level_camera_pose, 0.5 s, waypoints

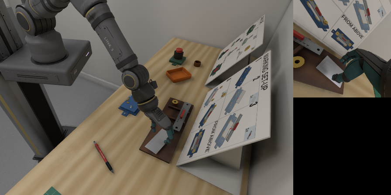R 68 489 361, 0 100 0, 74 0 -67, 44, tips 12 11 105, 18 68 105, 3 68 105. Camera 539, 3 67 74, 100 -4 0
R517622340500600500574500433044t500500500i500500500m500500500

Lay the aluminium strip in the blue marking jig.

R517629341502600499576498435043t500500499i500499500m500499501
